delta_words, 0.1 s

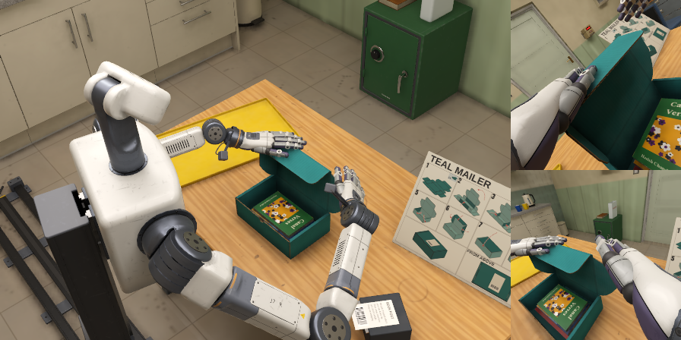R 118 1252 1229, -56 67 49, 54 -15 83, 30, tips 56 104 74, 27 143 97, 4 153 102, -18 145 97, -40 123 85. L -18 1328 1462, 46 89 -3, -89 46 -2, 31, tips 56 -104 75, 27 -145 95, 5 -154 102, -18 -143 98, -40 -124 84. Base. Camera 1500, -4 68 73, 100 6 0

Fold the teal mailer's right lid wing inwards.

R right 9 down 2 near 9 tipaway 1 cw 2 tipleft 10 close 1t500500500i500500500r500499499l500500500 L left 2 down 14 tipnear 1 tipleft 3 close 16t500500500i498511512m500501501r500499499l500501500 B500500500
